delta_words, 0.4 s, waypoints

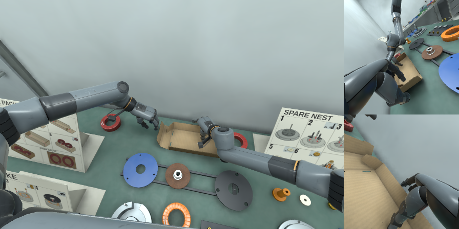R 144 692 436, -6 97 23, -29 -24 93, 73, tips 17 -15 120, 29 104 124, 6 43 75, -13 40 67. L -96 610 404, 19 98 -3, -97 19 17, 19, tips 17 -20 124, 25 -67 125, 6 -44 75, -13 -40 67. Base. Head 6 52. Camera 718, 0 79 62, 100 0 0

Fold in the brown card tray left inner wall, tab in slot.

R right 1 down 8 near 2 tipaway 1 open 3t502497499i501501500m500500500r500500499 L left 5 down 27 away 1 tipaway 0 close 8t500492499i500504499m500500498r500500499 B500500500 E499499
